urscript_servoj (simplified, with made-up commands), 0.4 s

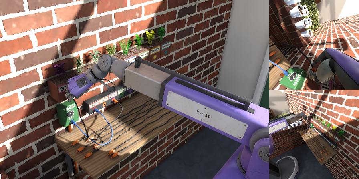R joints -9 96 133 33 -56 -97, 777 191 263, 61 -8 -79, 12 99 -1, 4, tips 15 33 122, 16 69 123, 6 36 87, -8 31 78, -18 32 70. Torso joints 711. Base. Camera -41 696 878, 58 -62 -53, -73 -68 0
servoj([-0.1538, 1.6698, 0.133, 0.5705, -0.9692, -1.6867])
rq_move(243)
set_thumb([0.015, 0.033, 0.122])
set_index([0.016, 0.069, 0.123])
set_middle([0.006, 0.036, 0.087])
set_ring([-0.008, 0.031, 0.078])
set_little([-0.018, 0.032, 0.070])
set_torso([0.711])
set_base([0.000, 0.000, 0.0000])

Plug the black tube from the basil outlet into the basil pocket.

rq_move(255)
set_thumb([0.015, 0.039, 0.122])
set_index([0.016, 0.067, 0.123])
set_middle([0.006, 0.036, 0.086])
set_ring([-0.008, 0.031, 0.077])
